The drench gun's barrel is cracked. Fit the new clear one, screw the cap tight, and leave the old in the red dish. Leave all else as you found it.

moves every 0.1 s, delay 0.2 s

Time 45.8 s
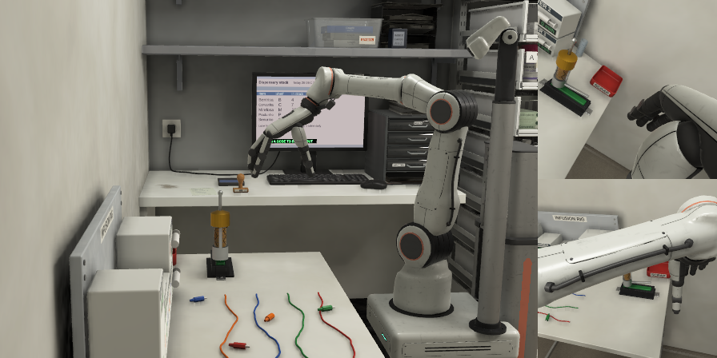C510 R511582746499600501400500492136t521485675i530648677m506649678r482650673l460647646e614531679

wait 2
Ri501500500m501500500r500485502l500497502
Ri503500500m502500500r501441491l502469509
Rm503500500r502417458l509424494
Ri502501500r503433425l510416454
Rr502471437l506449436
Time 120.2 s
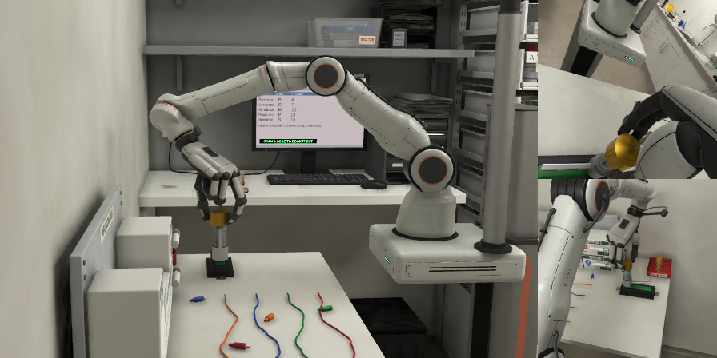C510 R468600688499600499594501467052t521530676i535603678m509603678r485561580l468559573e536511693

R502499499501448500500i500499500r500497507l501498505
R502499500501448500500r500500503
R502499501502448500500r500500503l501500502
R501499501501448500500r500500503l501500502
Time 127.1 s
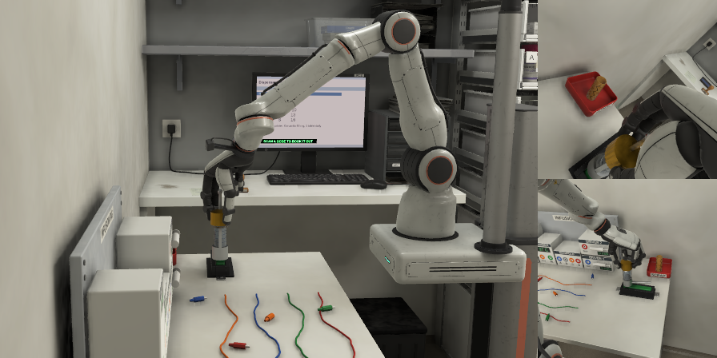C510 R469601687499600499457500590040t521536676i534598678m508597678r486557586l470557578e577484683

R500500501501552499500t503520495i498492498m500491497r499501496l500501497
R500500501500553499500t503517496i499493498m500492497l500501497
R500500502500552499500t503515496i499493498r500502498l500501498
R500500502500552499500t502514497m500492497r500502498
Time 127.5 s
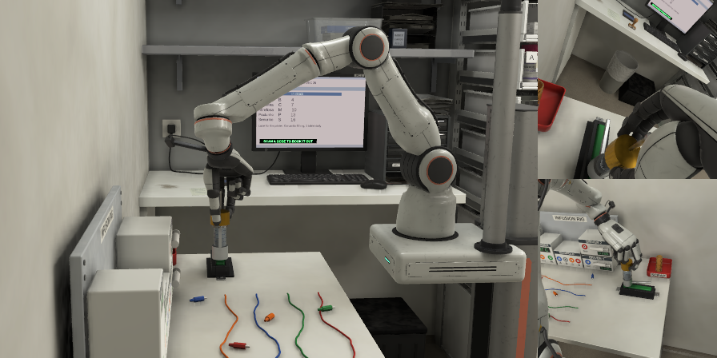C510 R469601687499600500533500595041t521535676i534598678m508597678r486558582l469558574e557493678

R500500502499551499500t503517496l500501499
R500499502499551499500t503523495i499490498m500489497r499502499
R500499502499551500500t503525494i499489498m500488496
R500499502499552500500
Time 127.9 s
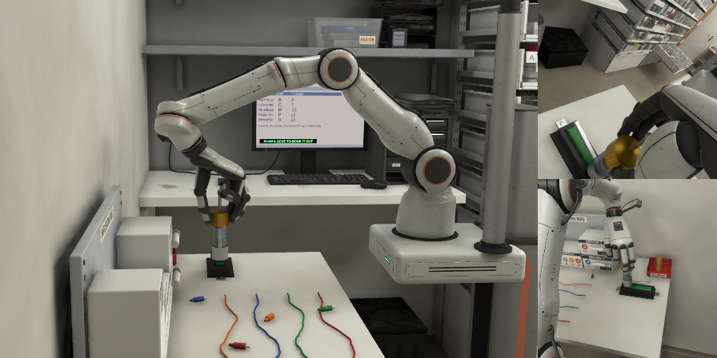C510 R468601687500600501590500544041t521535676i534598678m509597678r486560580l469560572e541507680

R500499502499550500500t503523494
R500499502499548500500t503518496i498491498m500490497
R501499501499539501500t501508499i499496499m500496499
R501499501499532501500t500499500i500501500m500501500
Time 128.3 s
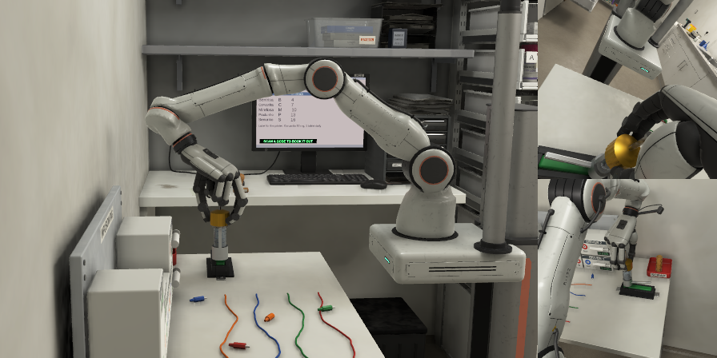C510 R468601687501600501595500469041t521536676i534598678m509597678r485561579l469560572e534513690

R501499501499518501500
R500499501498503501500t500499500i500502500m500502500
R501499501498482501500t500498500i500502500m500502500
R501499501499463501500t500496500i500504500m500505500r500500501l500500501
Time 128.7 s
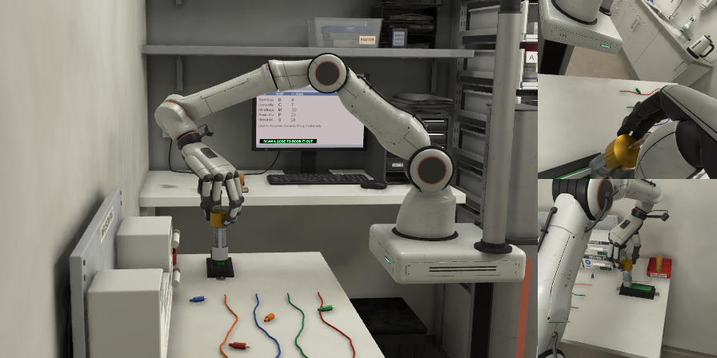C510 R468601687501600501577500436045t521534676i534600678m509599678r485561579l469560572e537509696

R501500499500454500500t500495500i500504500m500505500r500500504l500499502
R501500499501450500500r500497508l501497507
R502500500501449500500i499501500m500501500r501495507l502497509
R502499500501447499500r500498507l501499505
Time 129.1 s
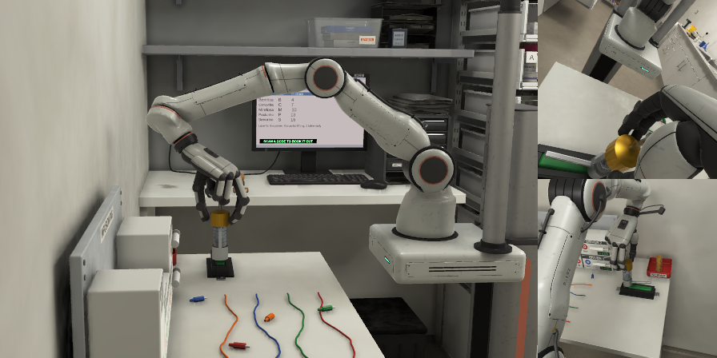C510 R468601687499600499599500485054t521529676i534605678m509605678r485561582l468559574e535512690

R502499500501448499500m500499499r500499506l500500502
R502499500501448500500i500499500r500500503l500500502
R502498501501448500500r500500503
R502498501501448500500l501500502
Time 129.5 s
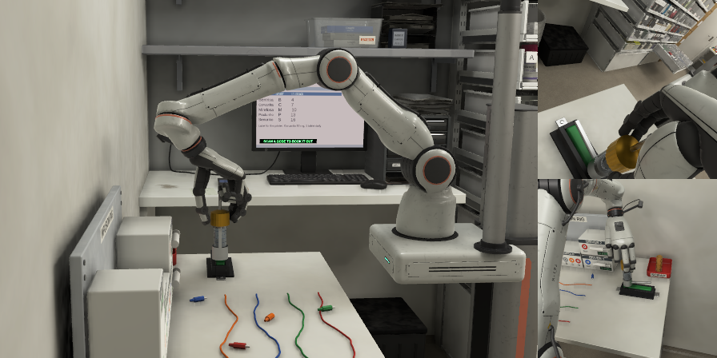C510 R468601687500600499580501560055t521528676i534605678m509605678r486557592l469557581e540507681

R501498500501449500500
R502498500500448501500l501499501
R502498500500448501500
R502499500500449501500l500499501
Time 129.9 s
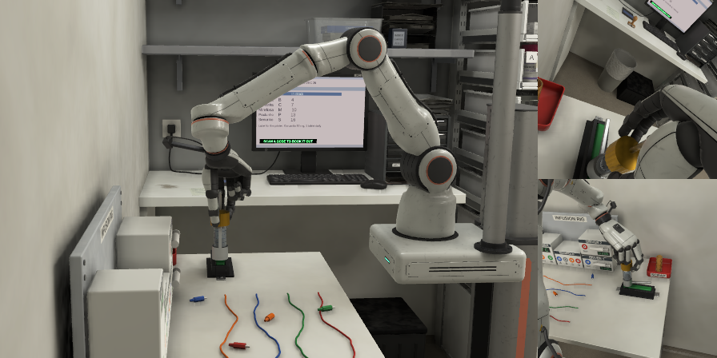C510 R468601687501600499514500599055t521528676i534604678m509604678r486557594l470557583e556494678

R502499500500451501500
R503499500499452501500
R503498500499457501500t501504500i500495500m500496500
R502498500499466501500t501505500i500494500
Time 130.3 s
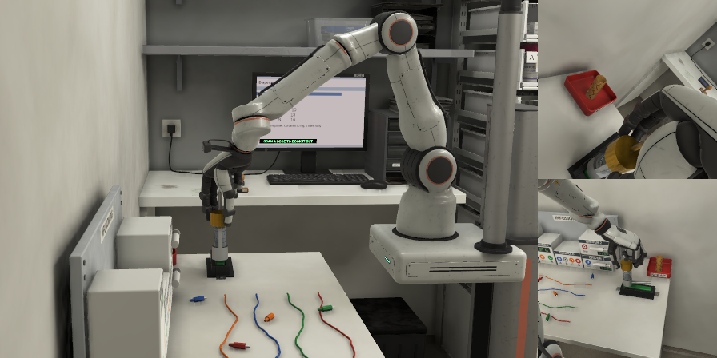C510 R469601688501600500442501581055t521528676i534604678m509604678r486557594l469555584e575484683

R501498501499478502500i500494500m500496500
R501498501500489502500t500504500i500499499m500496500
Rt500499500m500496500
R501499500t500511498i499493499m500496499r500500498l501500499
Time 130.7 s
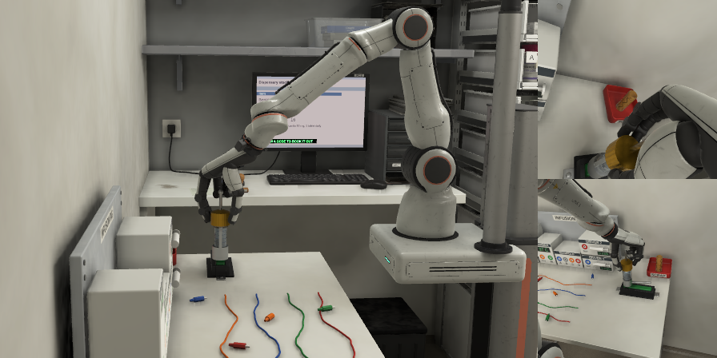C510 R469601688500600500412500548046t522532677i534599678m509600678r486557594l469555584e586481687

Rt502526493i498485497m500490496r500500496l501501496
R501500500499507500500t503540487i498479495m499483493r500500496
R501500500499526500500t503538488r500500496l501501496
R500499501500541500500i497479495m499483494r500500496l501501497
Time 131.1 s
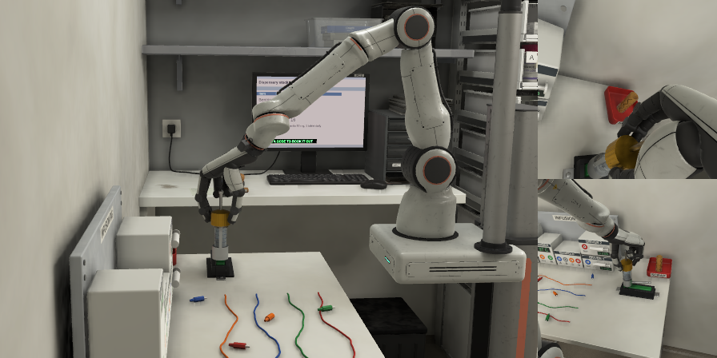C510 R469601688500600500413500549042t522535676i534598678m509598677r486557591l470556582e587481687

R499499501501547499500t504535490i497480495r500501496l501501497
R499499501501550499500t503530492i497483496m500487496r500501496l500501497
R499500500501551499500t503526493i498486496m500489496r500501496l500501497
R500499501501550499500t503522495i498488497m500491497r500501496l500501497
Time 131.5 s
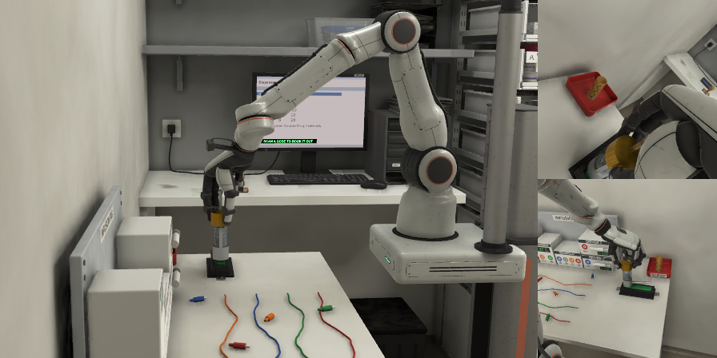C510 R469601687499600499457500590041t521535676i534597678m508597677r486558586l470557577e577484683

R500500501501551499500t503518496i498490498m500493498r499501496l500501497
R500499501500552499500t502517496m500494498r499501497
R500499501500552499500t502517497i499491498r499502498l500501498
R500500501500552499500
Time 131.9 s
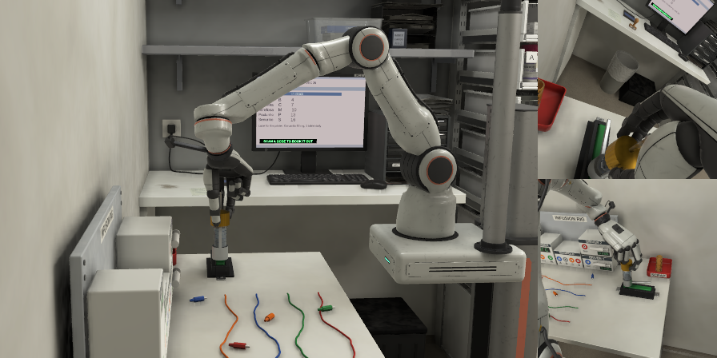C510 R468601687499600500532500595042t521534676i534597678m508598678r486559581l469559573e557493678

R500500501499552499500t502517496i499490497r500502499
R500500501499551500500
R501500501499551500500
R501499501499552500500t503519496i498488498m500492498
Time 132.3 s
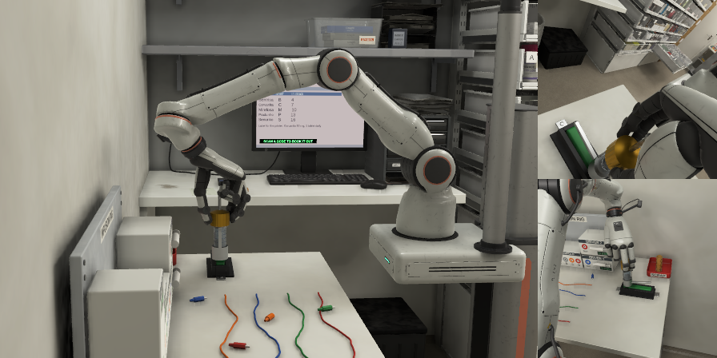C510 R468601687499600501590500543042t521534676i534597678m508598678r486561580l469560572e540507680

R500499501499549500500t503523495i498486497m500490497
R500499501498546500500t503521495i498488497m500491497
R500499501498540501500t501509499i499495499m500496499
R501499501498531501500t499499500i500501500m500501500
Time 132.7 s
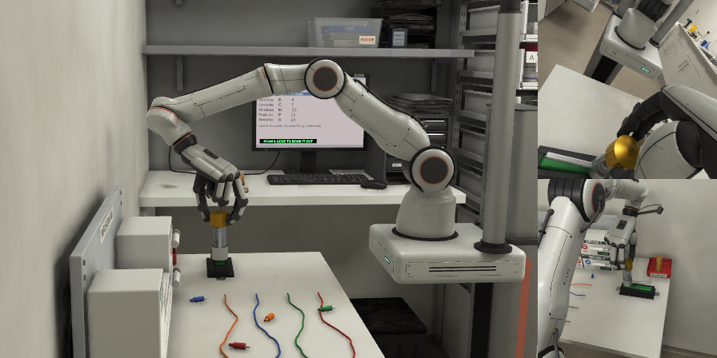C510 R468601687501600502595500469041t521535676i534598678m508598678r486561579l469560572e534513689

R501499500499516501500t499499500m500501500
R500499500499503501500t500499500i500502500m500502500
R501500500499483501500t500498500i500502500m500502500
R502500501499464501500t500496500i500505500m500504500r500500501l500500501
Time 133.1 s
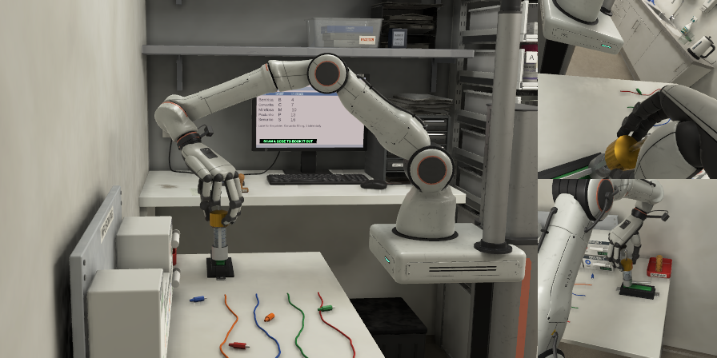C510 R468601687501600501577500436046t521532677i534599678m508599678r486561579l469560572e537510696

R501499500499453500500m500504500r500499502l500499502
R501499500500449500500r500497509l501497507
R501500500501449500500t501499500i499501500r500498506l502495507
R502499500501449499500l501498507
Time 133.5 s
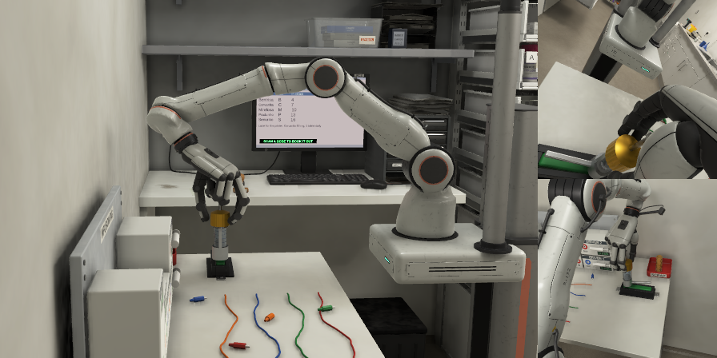C510 R468601688499600499599501486054t521529677i535604679m508604678r486560581l468559574e535512690

R502499500502448499500r500498505
R502499500502449500500l500501504
R502498500501448500500r500499504
R502498500500449500500r500500503l501500502
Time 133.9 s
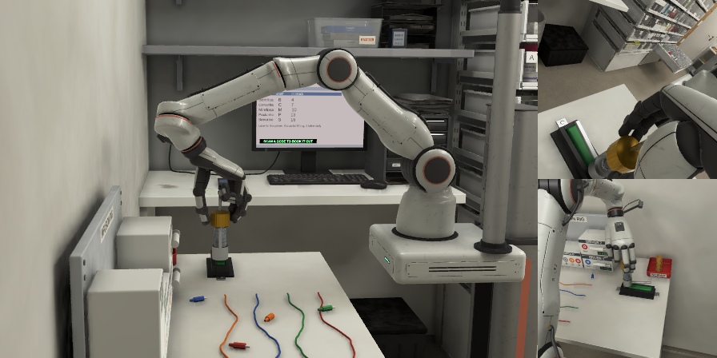C510 R468602688500600499580501561055t521529677i534605679m508605678r486557590l469556582e540507681

R501498501500448500500r500501502
R502498501501449500500
R502498500501449501500
R502499500500449501500
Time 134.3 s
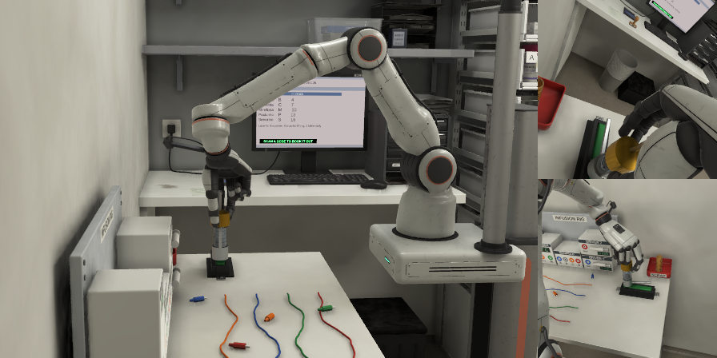C510 R468601688501600499514501599055t521528677i534605679m508605678r486557593l470556584e556494678

R502499500499451501500
R503499500499453501500
R503498500499457501500t500505500i500494500m501496500
R502498500499465501500t500510500i500488500m501490500
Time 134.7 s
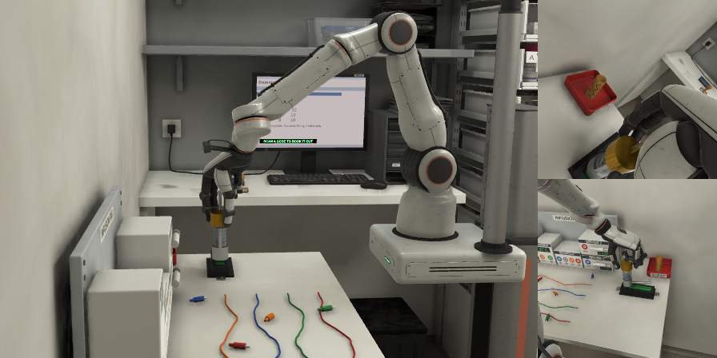C510 R469602688501600500442501581055t521528677i534605679m508605678r486557594l470556584e575484683

R501498501499477502500t500504500i500496500m500496500
R501498501500490502500t501511497i499495498m499497498r500500498l500500498
Rt502526493i498489496m499491496r500500496l500500496
Rt503538487i498481494m500484493r500500496l501500496
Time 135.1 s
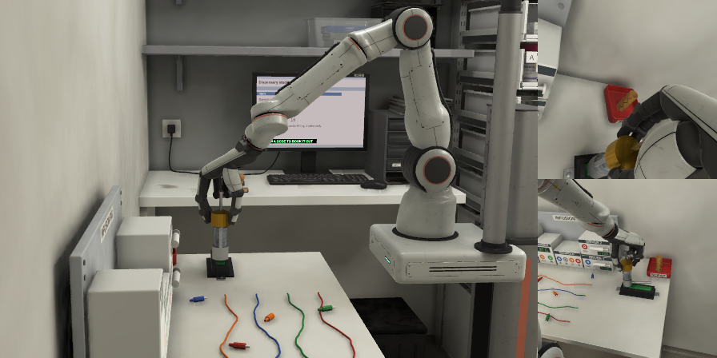C510 R469601688500600500412500548044t522533677i534599679m509599678r486557594l470556584e586481687

Rt503536488m500484494r500500496l501501496
Rt503537488i498478494m500482494r500500496l501501497
Rr500501496l501501497
R501497500499500500500r500501496l500501497
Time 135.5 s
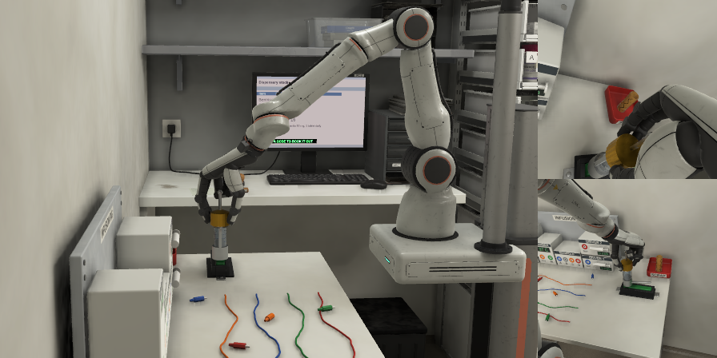C510 R469601688500600501412500547040t522537676i534599678m509598677r486557588l470557579e587481687

Rr500501496l500501497
hold
Rr499501497l500501497
hold
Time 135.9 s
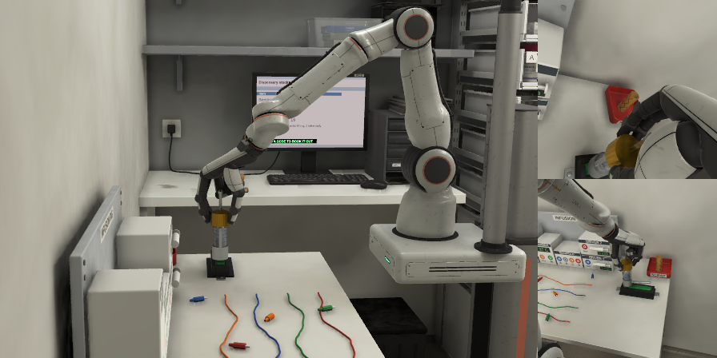C510 R469601687500600500412500548040t522537676i535598678m509598677r486558583l470558575e587481687

R501498501500501500500r499502498
R501498501500514500500
R500498501501531500500
R499498500501540500500t504538487r500502499
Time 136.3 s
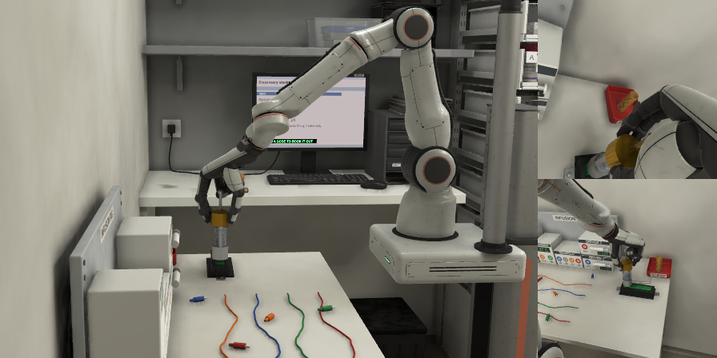C510 R469601688500600500414500551040t522536676i535598678m509598677r486559580l469559573e587481687

R499498500501546500500
R500498500501549500500
R500499500501550499500
R500499501501553499500
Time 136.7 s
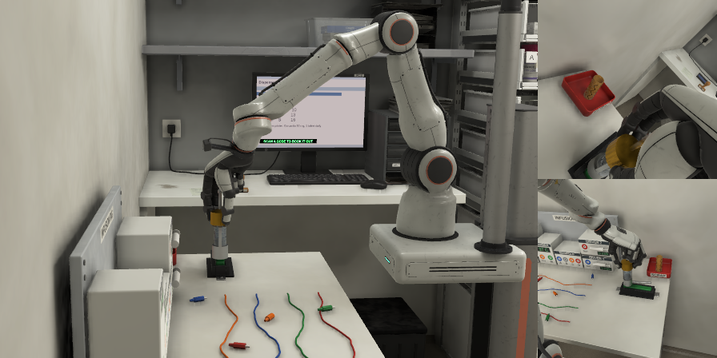C510 R469601688499600499460501592040t521537676i535598678m509598677r486561580l469559573e576484683

R500499501501555499500
R500499501501555499500
R500499501501556499500
R501499501500555499500
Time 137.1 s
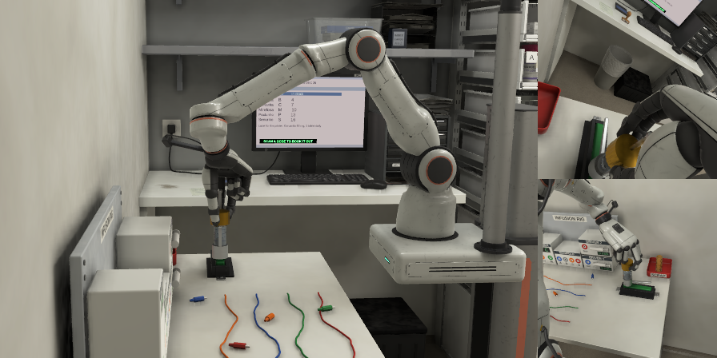C510 R468601687499600499540501592040t521537676i535598678m509598677r486561580l469559573e556495678

R501499501500544499500
R501499501500527499500
R502499500500517500500
R502498500500515500500
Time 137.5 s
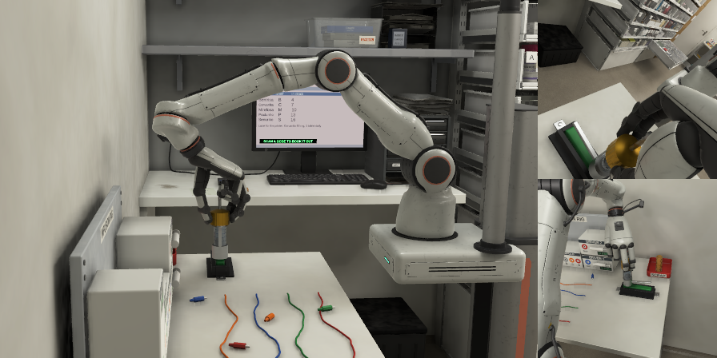C510 R468601687500600500590500544040t520537676i535598678m509599677r486561580l469559573e540507681

R501498501500515500500t507538487i496479494m499481493
R501498501500515500500
R501498501500514500500t509538487i496480494
R501498501499514500500
